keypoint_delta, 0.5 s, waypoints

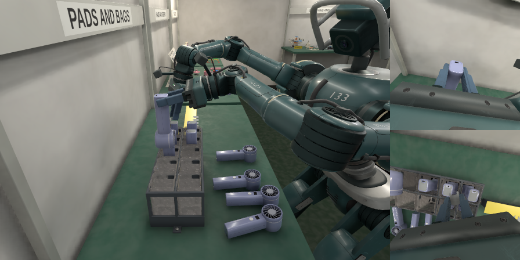R -81 327 771, -26 96 -10, -39 -1 92, 22. L -94 213 609, -97 25 1, 1 0 100, 29. Base. Camera 1351, -1 45 89, 100 2 0

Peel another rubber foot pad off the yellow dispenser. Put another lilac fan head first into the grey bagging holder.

R500500501498500505503500494 L500500501500500491500500509 B503515500
